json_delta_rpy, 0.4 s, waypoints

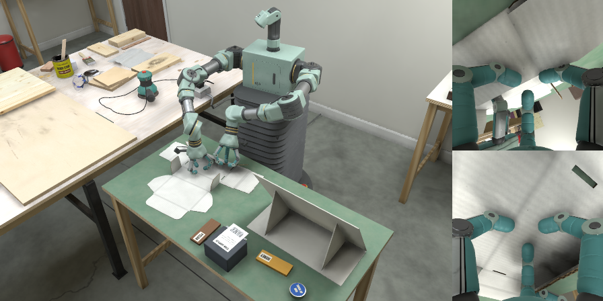R 608 -78 2, 2 6 -100, -100 1 -2, 36, tips 0 -27 133, 21 11 132, -24 14 133. L 560 37 40, 56 8 -82, -4 100 7, 28, tips 0 25 132, 19 -6 123, -18 -11 131. Base. Camera 1721 837 1236, -65 -44 -62, -53 85 -4

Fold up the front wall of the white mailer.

{"right": {"position": {"x": -1.3, "y": 0.3, "z": -22.9}, "rotation": {"roll": 0.8, "pitch": 1.1, "yaw": 0.4}, "grip": 0.31, "thumb": {"thumb_x": 0.0, "thumb_y": 0.9, "thumb_z": 1.0}, "index": {"index_x": 14.0, "index_y": 5.1, "index_z": 8.9}, "middle": {"middle_x": 1.0, "middle_y": -1.0, "middle_z": -1.0}}, "left": {"position": {"x": -1.9, "y": 3.7, "z": 4.7}, "rotation": {"roll": -1.7, "pitch": 4.2, "yaw": -1.1}, "grip": 0.22, "thumb": {"thumb_x": 0.0, "thumb_y": -1.3, "thumb_z": 1.0}, "index": {"index_x": 1.9, "index_y": -5.9, "index_z": 8.4}, "middle": {"middle_x": -1.0, "middle_y": -1.0, "middle_z": 1.0}}, "base": {"forward": 0.2, "left": -0.1, "turn_left": 0.0}}
